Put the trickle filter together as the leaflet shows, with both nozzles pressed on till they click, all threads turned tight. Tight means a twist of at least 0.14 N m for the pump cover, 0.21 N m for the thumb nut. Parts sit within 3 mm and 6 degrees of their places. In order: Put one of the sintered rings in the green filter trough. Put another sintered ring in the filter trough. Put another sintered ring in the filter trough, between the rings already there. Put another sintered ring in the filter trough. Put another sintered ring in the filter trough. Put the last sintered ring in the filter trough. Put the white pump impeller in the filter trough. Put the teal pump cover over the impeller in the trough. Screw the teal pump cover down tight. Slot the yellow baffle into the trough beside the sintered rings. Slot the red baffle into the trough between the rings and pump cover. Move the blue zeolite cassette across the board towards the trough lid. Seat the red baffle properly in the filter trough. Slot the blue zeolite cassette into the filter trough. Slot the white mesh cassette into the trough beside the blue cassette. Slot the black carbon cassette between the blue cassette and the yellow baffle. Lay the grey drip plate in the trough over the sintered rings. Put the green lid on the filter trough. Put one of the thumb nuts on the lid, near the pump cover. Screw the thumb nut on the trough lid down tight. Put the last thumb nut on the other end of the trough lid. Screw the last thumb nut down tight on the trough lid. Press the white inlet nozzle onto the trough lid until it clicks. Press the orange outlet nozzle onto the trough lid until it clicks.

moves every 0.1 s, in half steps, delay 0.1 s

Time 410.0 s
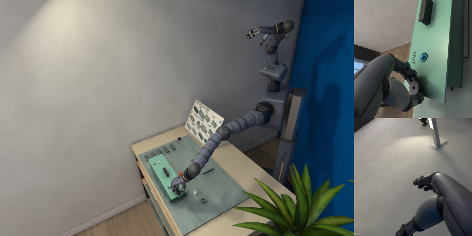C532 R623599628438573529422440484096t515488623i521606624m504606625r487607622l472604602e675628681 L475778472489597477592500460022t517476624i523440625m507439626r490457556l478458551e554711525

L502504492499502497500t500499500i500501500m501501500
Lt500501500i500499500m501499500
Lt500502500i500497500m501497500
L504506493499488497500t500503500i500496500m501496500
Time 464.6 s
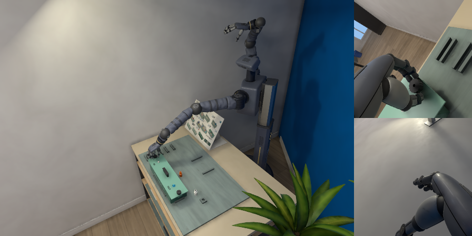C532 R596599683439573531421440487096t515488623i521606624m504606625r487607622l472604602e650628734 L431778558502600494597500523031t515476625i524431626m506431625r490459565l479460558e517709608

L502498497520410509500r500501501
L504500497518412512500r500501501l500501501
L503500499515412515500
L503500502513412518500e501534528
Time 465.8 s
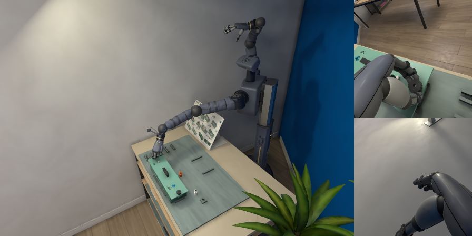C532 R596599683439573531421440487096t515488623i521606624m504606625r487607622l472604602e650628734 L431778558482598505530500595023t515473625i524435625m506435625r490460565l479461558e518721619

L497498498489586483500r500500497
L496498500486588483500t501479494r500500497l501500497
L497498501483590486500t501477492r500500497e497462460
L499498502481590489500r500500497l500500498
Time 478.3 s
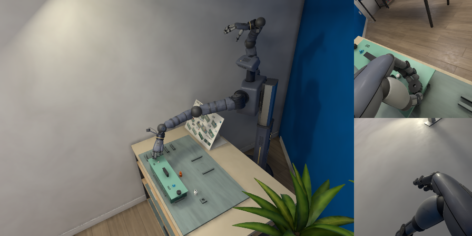C532 R596599683439573531421440487096t515488623i521606624m504606625r487607622l472604602e650628734 L431778558476597502510500599026t515475625i524435626m506434625r490460566l479461560e518723618

L497500501499556486500t502486496i499505498m500504498r500500498l500500498
L496498500495576481500t502480495i499508497m500506497r500500497
L496498500490586481500t500485497l501500497
L496498500486588483500r500500497e494456474
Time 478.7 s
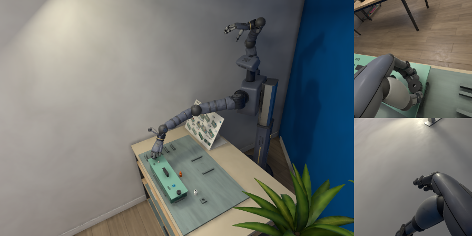C532 R597599683439573531421440487096t515488623i521606624m504606625r487607622l472604602e650628734 L431778558486599507543499590023t516473624i524436625m506435625r490460564l479461558e517718618

L497498501484588487500t500486496i499507498r500500497l501499497
L497498501482588488500
L499500502480590491500r500500497l500500498
L501498503478592495500t500483495i498508498m500507497l500500498
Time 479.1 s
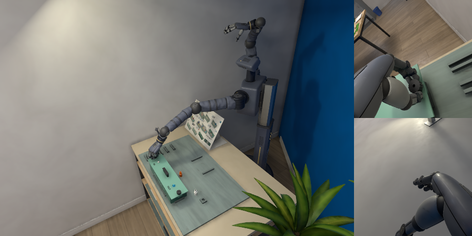C532 R597599683439573531421440487096t515488623i521606624m504606625r487607622l472604602e650628734 L431778558500600501588499547022t516473624i524436625m506436625r491460561l479460555e517711611

L503498504477592496500t500480494i498509498m500508497r499499497l500500498
L503500504477594501500t500479493i498510497l500499498
L503500502479590504500t500486496i499507498m500506498r500500499l500500499e511500442
L504500500483572506500t500497499i500501499m500501499r501501501l500500501
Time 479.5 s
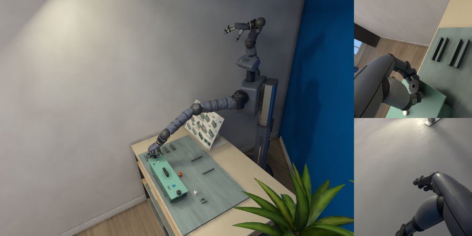C532 R596599683439573531421440487096t515488623i521606624m504606625r487607622l472604602e650628734 L431778558496598483597500474022t516473624i524436625m506436625r490459557l479460552e518708599

L503500499488550505500t500501500i500499500m500499500
L503500499494526503500t499502500i500498500m500497500r500500501
Lt499502500i500498500m500497500
hold
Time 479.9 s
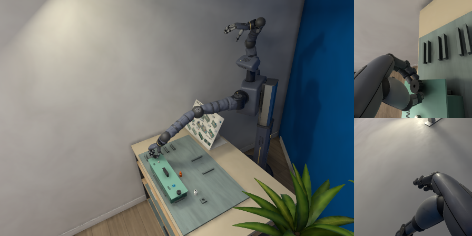C532 R596599682439573531421440487096t515488623i521606624m504606625r487607622l472604602e650628734 L431778558486597478584500446026t517475624i524434625m506434625r491460558l478460553e519709595

Li500499500
L500502500501494498500
L498502499505478496500
L497500501508458493500
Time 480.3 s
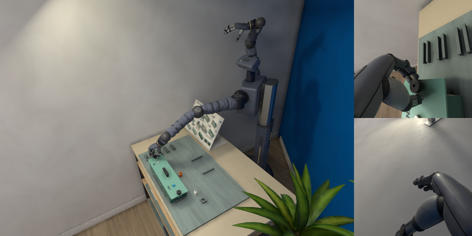C532 R596599682439573531421440487096t515488623i521606624m504606625r487607622l472604602e650628734 L431778558487597479585500447029t516476624i524433625m506432625r491460559l478460553e519709595

L497498501515432494500
L497498498519414495500
L497498496522408498500t499500500i500499500m500499500r500500502l500500502e493500546
L497500496521408503500r500500504
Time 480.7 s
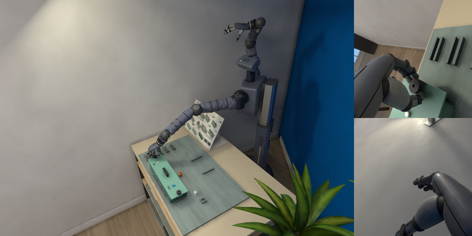C532 R596599683439573531421440487096t515488623i521606624m504606625r487607622l472604602e650628734 L431778558501599488600499498029t516476624i524432625m506432625r491460559l478460553e517709605

L500498496521408507500m500499500r500501504
L502500497519410511500m500499500l500500502
L503500499517412511500r500500502
L504500500515412515500l500500502
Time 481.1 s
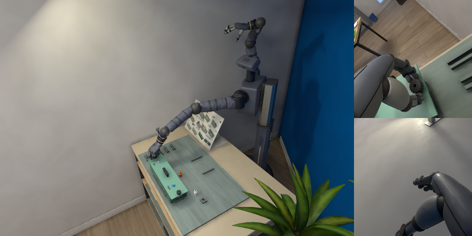C532 R596599682439573531421440487096t515488623i521606624m504606625r487607622l472604602e650628734 L431778558499600502584500554030t515476624i524431625m506431625r491461563l478460556e517712613

L504500500513412518500r499499503l501501503e504532530
L504500500510412519500
L503500502508422518500t500495500i500504500m500504500
L503502502503438515500
